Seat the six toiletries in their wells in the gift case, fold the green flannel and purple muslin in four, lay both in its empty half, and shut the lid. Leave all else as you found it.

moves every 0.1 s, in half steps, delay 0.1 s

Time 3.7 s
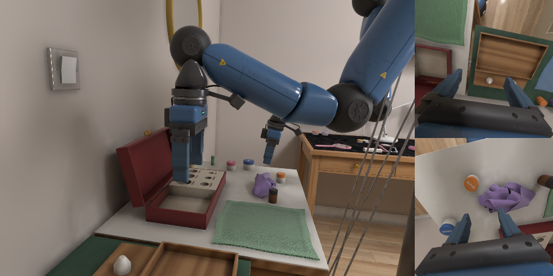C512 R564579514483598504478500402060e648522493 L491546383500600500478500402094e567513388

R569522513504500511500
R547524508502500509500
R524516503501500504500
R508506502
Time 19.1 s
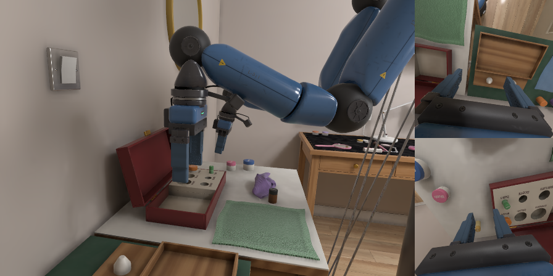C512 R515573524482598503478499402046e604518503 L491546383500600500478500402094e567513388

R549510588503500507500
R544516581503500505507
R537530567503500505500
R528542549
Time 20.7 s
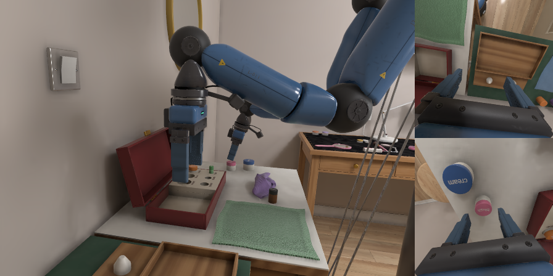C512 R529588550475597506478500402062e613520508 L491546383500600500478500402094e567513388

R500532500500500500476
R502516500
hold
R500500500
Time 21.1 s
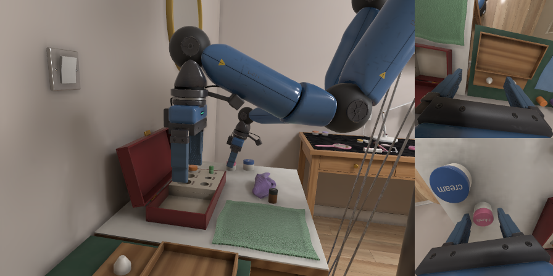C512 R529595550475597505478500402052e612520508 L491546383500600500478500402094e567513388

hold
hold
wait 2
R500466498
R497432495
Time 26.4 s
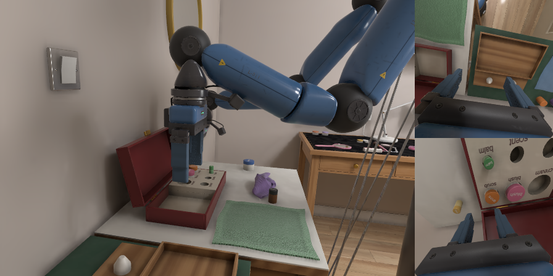C512 R485576520469595506478500402045e581507503 L491546383500600500478500402094e567513388

R504510589503500507500
R503518570503500507500
R503530546
R501528523
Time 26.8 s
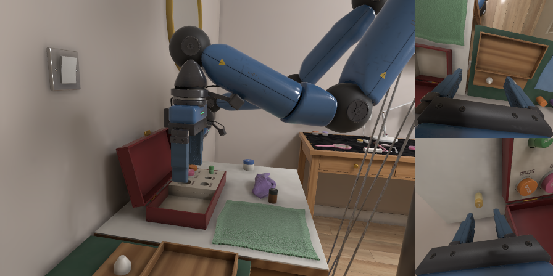C512 R486580537464593508478500402043e582506511 L491546383500600500478500402094e567513388

hold
hold
hold
hold
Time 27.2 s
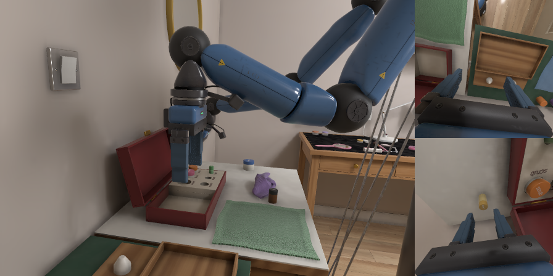C512 R486583539464593508478500402043e580505512 L491546383500600500478500402094e567513388

R500500500
R500500500500500502500
R496494499502500511500
R494490499505500517500
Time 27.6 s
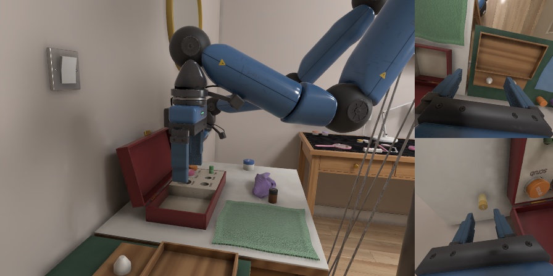C512 R486582539462592508478500402043e580505512 L491546383500600500478500402094e567513388

R494496499505500517500
R494504499503500515500
R496506499502500509500
hold
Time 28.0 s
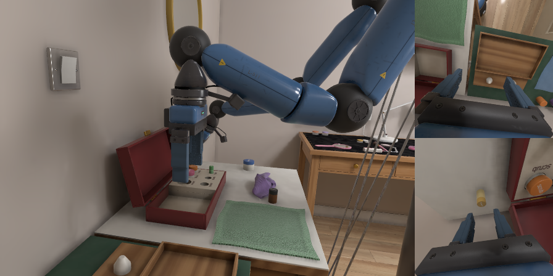C512 R484582539452587511478500402043e586509511 L491546383500600500478500402094e567513388

hold
hold
R500520502
R498540502
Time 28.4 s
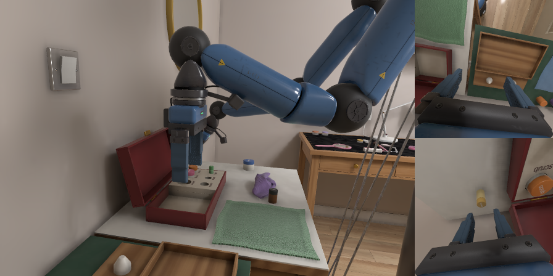C512 R484583539451587511478500402043e586509510 L491546383500600500478500402094e567513388

R500544502
R500538500500500500476
R502524500
R500508500
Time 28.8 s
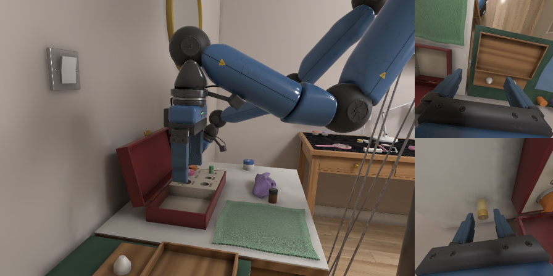C512 R484592539452587511478500402043e581505512 L491546383500600500478500402094e567513388

hold
hold
hold
R500500500500500500496
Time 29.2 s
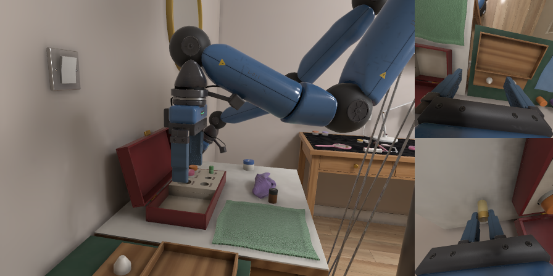C512 R484593539452587511478500402022e580505512 L491546383500600500478500402094e567513388

hold
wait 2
R500464498
R501428494
R513420470
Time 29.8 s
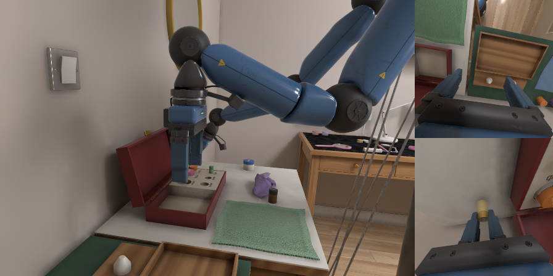C512 R484587539452587511478500402022e582506512 L491546383500600500478500402094e567513388

R525428442
R534456417
R539482402
R540496396
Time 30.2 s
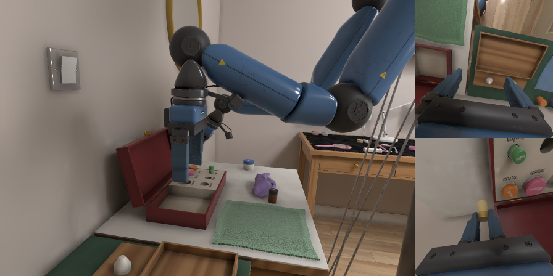C512 R489575525451587511478500402022e594514505 L491546383500600500478500402094e567513388

R540500398
R540500398
R539502402
R531514423
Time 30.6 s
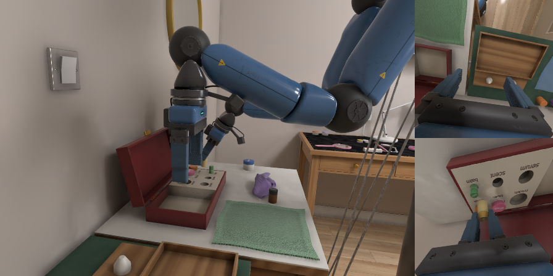C512 R498574502451587511478501402022e606519497 L491546383500600500478500402094e567513388

R521526447
R510520473
R502510492
hold
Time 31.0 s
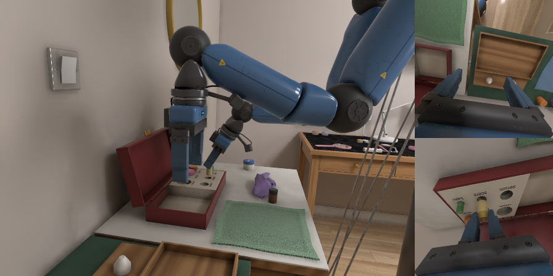C512 R502578492452587511478500402022e610520494 L491546383500600500478500402094e567513388

hold
hold
hold
R500506502
R499512504
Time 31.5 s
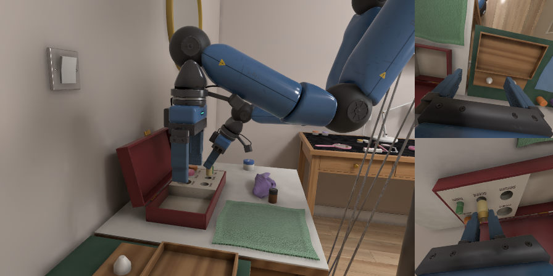C512 R502579492452587511478500402022e610520494 L491546383500600500478500402094e567513388

R500514502
R500512500
R500512500
R502514500
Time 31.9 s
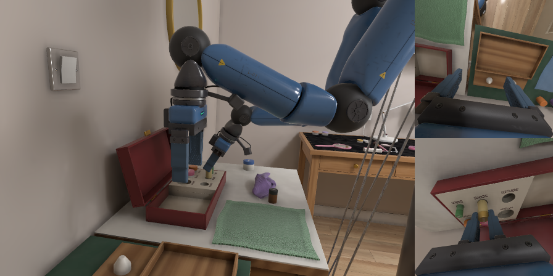C512 R502582493452587511478500402022e609520494 L491546383500600500478500402094e567513388

R502518500
R502522500
R502514500
hold
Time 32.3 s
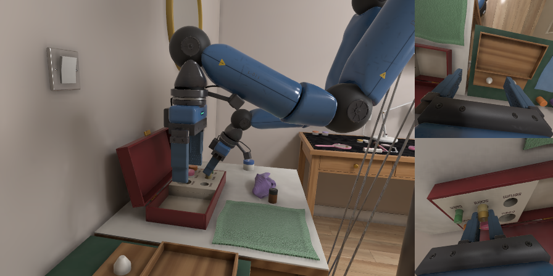C512 R502586493451587511478500402022e609520494 L491546383500600500478500402094e567513388

hold
R502502500500500500510 L517508524501504504500
R502502500500500500507 L536518551504508511500
L549526566503512513500
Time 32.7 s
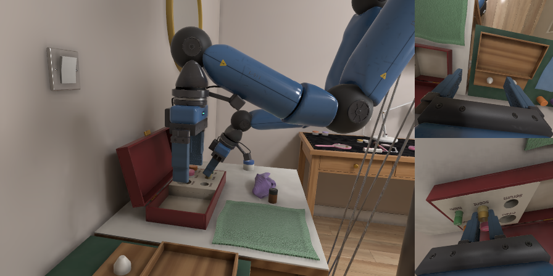C512 R502586493451586511478500402022e609520494 L493547385499600500477500403094e569514389

R502496500 L554528573503514513500
R502468500 L555528577505514513500
R503436505500500498504 L557530578505512513500
R521428527 L558530576506512511500
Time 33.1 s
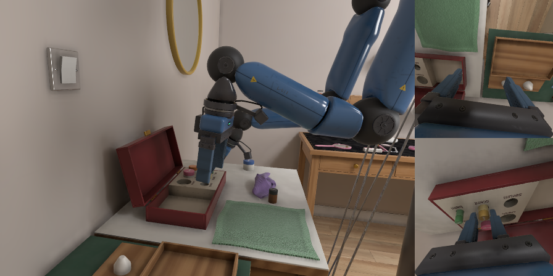C512 R502583493451586511478500402029e609520494 L504553401488599504467500406094e586520393

R539438549498500498511 L558528574504514509500
R553466568499500496500 L558528576504514509500
R563492581499500494506 L557530578504514509500
R566504584499500494500 L557530578503514507500
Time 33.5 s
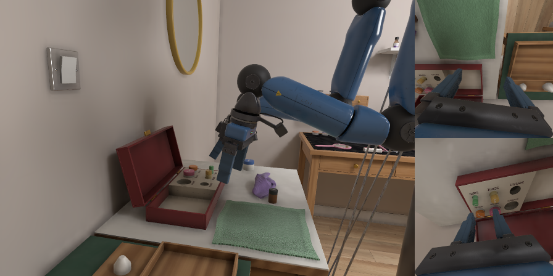C512 R510571503453588510478500402040e617522497 L517560417481598508458500409094e603523393

R564506583499502496506 L558530576503514505488
R565508581499502496500 L560530574502512502500
R565506581499500494506 L560530574500512500476
R565506581499500494500 L560530574500514498500
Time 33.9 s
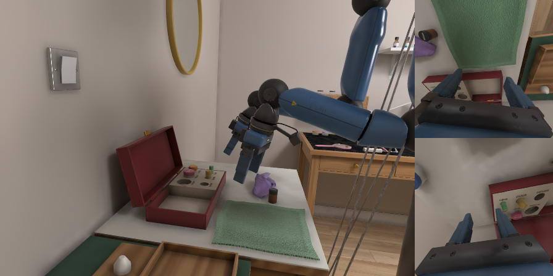C512 R524572521457590509478499402052e628523498 L530566435478597511449499414094e612523390

R565506581499500494506 L560530574499514496470
R564506583499500494500 L560530574497514493500
R563508581501500494506 L559530576496514491491
R558520572501502494500 L560532574496514491500
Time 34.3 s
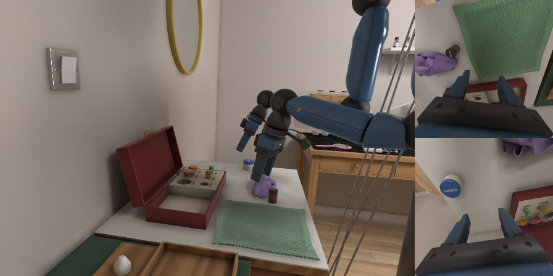C512 R539573539460592508478499402064e632523497 L543573451481598512440498420062e612523389

R548532561 L558532572496512491495
R531542539500500498500 L546534555496510491500
R514544519500500498500 L531532537497506493500
R505528507 L514520519
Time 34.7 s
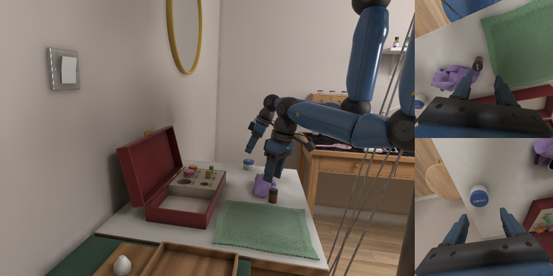C512 R549580552463592508478500402070e633523497 L556581466489599509433499426049e607523394

hold
R500500498 L500500500
L500498500500502500500
hold
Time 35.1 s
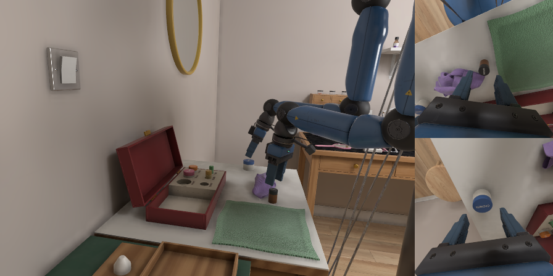C512 R550583553463593508478500402070e632523497 L557583468490599509433500426049e606523395

L500500500
L500504500
L498522498
L499538496
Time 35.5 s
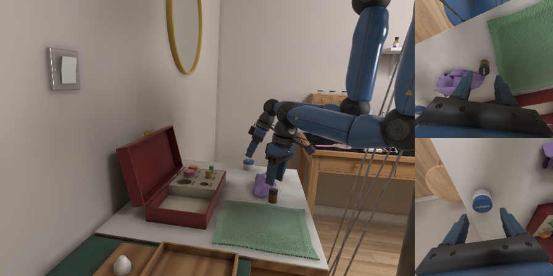C512 R550584553463593508478500402070e632523497 L558584468490599509432500427049e606523395

L498544498
L500538498502500500477
L500524500
L500510500
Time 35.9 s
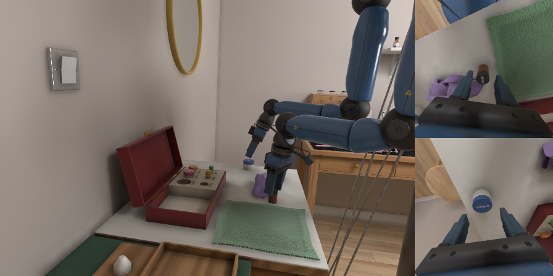C512 R550583553463593508478500402070e632523497 L557592468490599510432500427049e606523396

hold
hold
L500500500500500500496
hold
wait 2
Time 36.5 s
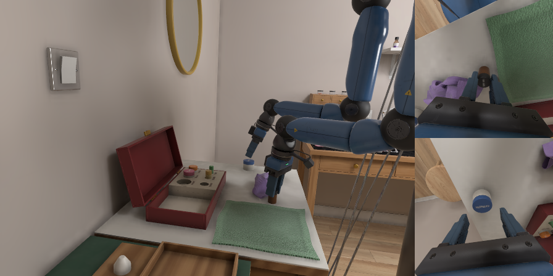C512 R550583553463593508478500402070e632523497 L557594468490599510432500427028e606523396

L500466500
L494432501500498500500
L472420504500492500500
L445428509498486500500
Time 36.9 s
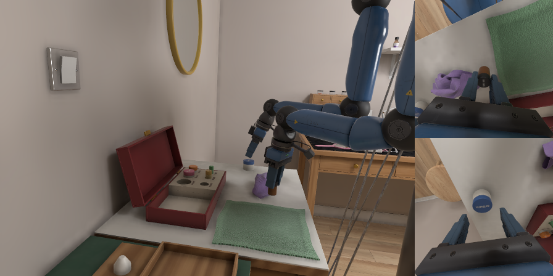C512 R550583553463593508478500402070e632523497 L556584468490599510433500426028e606523395

L419454514498480500500
L403482516500474500500
L394496516500472500500
L394498516500474500500
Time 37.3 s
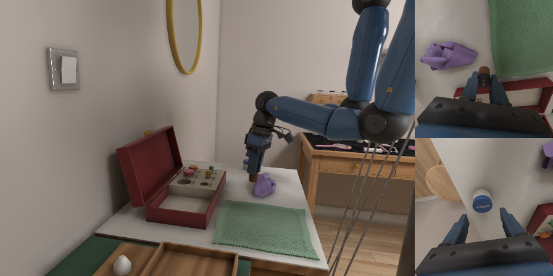C512 R550583553463593508478500402070e632523497 L537576471489599508446501416028e598521404

L396496517500474502500
L396496517500472502500
L396498517500474502500
L401502516500476502500
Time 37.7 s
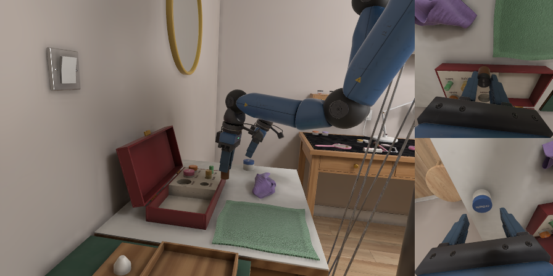C512 R550583553463593509478500402070e632523497 L514576475488599505465500406028e582515416

L424514512502480500500
L449524510502486500500
L477518503
L496506501500498502500
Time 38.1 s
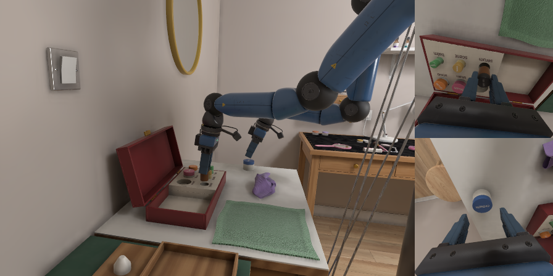C512 R549584553464593508478500402070e632523497 L499579477487599503478500403028e568506425

hold
L502500500
hold
L500500500
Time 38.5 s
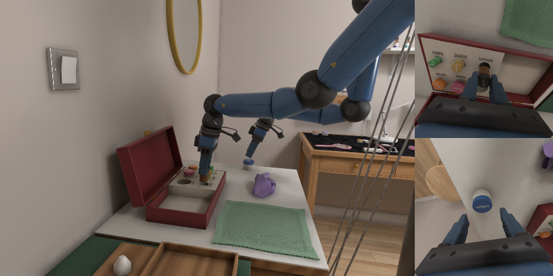C512 R550583553463593508478500402070e632523497 L499580477486599503478500402028e567505426

R500504500
R500520500 L504502499
R498538500 L506506499
R498544500 L504508501
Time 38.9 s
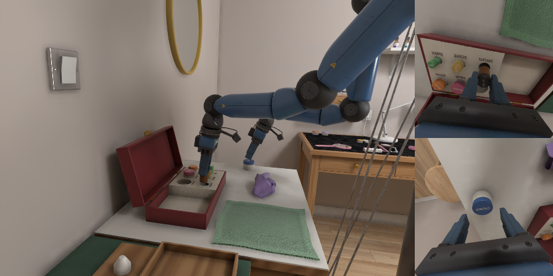C512 R550587553464593508478500402070e632523497 L499580477487599503478500402028e567505425

R500538500500500500476 L502508500
R500522500 L500508500
R500508500 L500512500
R500502500 L500512500
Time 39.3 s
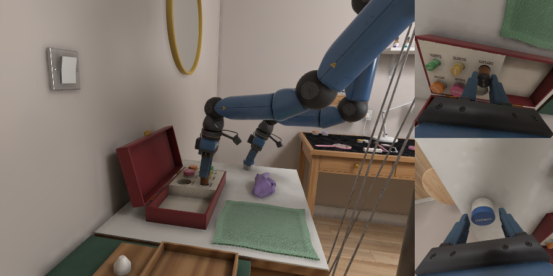C512 R549594553464593508478500402059e631523498 L499583477487599503478500402028e567505426

L502514500
L502518498
L500520500
R500500500500500500496 L500512500
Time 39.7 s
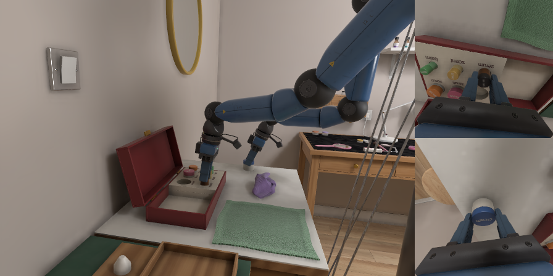C512 R549594553463593508478500402049e631523498 L500586477487599503478500402028e567505426

hold
hold
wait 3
R500466500 L500504498500500498510
R498430498 L500504498500500498507
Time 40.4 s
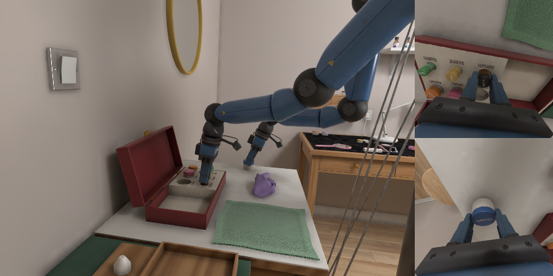C512 R549593553464593508478500402049e631523498 L500587477486599503478500402028e566504427

R486412487 L500504498500500500500
R471414471 L500496500
R452442449 L500466500
R435472431 L505436495500504500500
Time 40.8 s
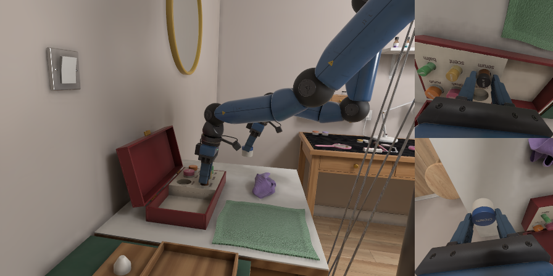C512 R545575549464593509478500403049e632523497 L500586477487599503478500402035e566504427

R428490423 L522430472498516500500
R429496421 L542442448498528498503
R427498421 L558470430497540497500
R427498421 L564496420495546497505
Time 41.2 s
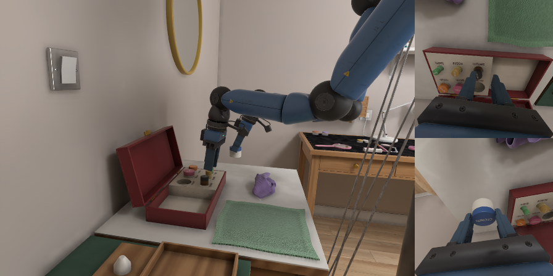C512 R529573532464593509478500403049e626523499 L506573470488599504463500407035e574511419

R426498423 L567508416495548497500
R426498423 L567510416497548497506
R426498423 L567510416497548497500
R429496421 L569510416495548497500
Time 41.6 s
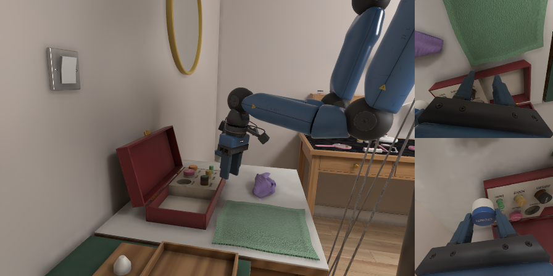C512 R512573514464593509478500403049e615521499 L520574451491599505432498427042e589520405

R428496423 L568510418495548497500
R426498423 L566510418495548497503
R426498423 L566510418495548497500
R429498421 L566510418497548497500
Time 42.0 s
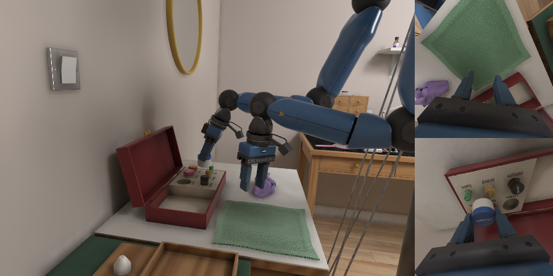C512 R496573497464593509478500403049e599517496 L535576433495600504410497456045e606523393

R433504429 L565510418497546497500
R442514437 L566510418495548497504
R462526457 L566508418495548497500
R482534480 L564510420494546499500
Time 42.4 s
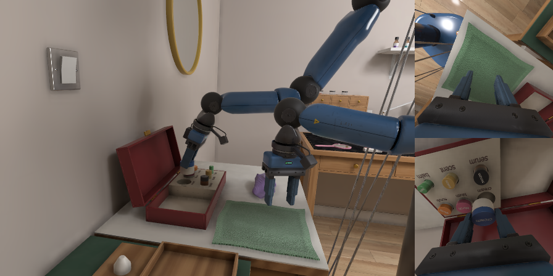C512 R482575482464593509478500402049e583508489 L550578415498600503400499491049e624522385

R493526494 L558522429496542499500
R500510500 L549534441496536499500
L533544462496522499500
L516546481498512500500
